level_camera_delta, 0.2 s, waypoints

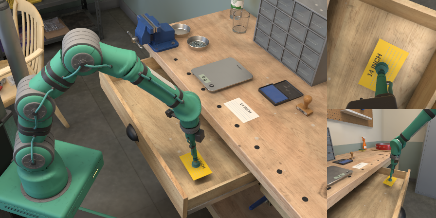R 120 1109 923, 15 99 3, -52 10 -85, 0. Camera 1865, 0 67 75, 100 0 0

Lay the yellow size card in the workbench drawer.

R499526500501500496500
